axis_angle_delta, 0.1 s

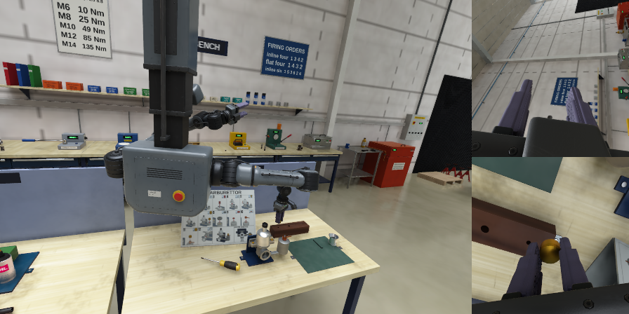R 332 -558 131, 1 -1 -100, -78 62 -1, 25. L 345 -284 776, 66 -68 31, 45 3 -89, 46. Base. Camera -848 -267 841, 96 1 -27, 3 -100 9

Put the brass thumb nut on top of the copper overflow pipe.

right position: -6.2 -0.2 2.2; rotation: 0.76 0.65 -0.07 0.5; gripper: 0.0
left position: 0.0 0.0 0.0; rotation: 0.03 0.77 0.64 0.2
base: 0.0 0.0 0.0
